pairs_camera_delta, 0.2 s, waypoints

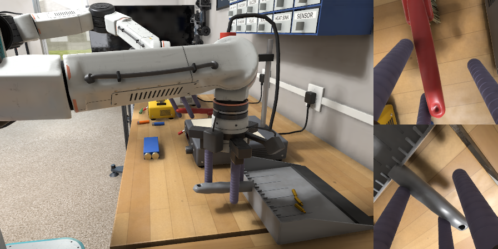R 83 128 534, 2 94 34, 18 33 -92, 63. L 12 -48 999, 43 83 36, 14 33 -93, 80. Camera 357, -1 -94 -34

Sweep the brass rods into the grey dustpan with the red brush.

R: position x=-1 y=-38 z=-13 rotation rx=+0.0 ry=+0.0 rz=+0.0 | L: position x=-13 y=-33 z=-14 rotation rx=+0.0 ry=+0.0 rz=+0.0
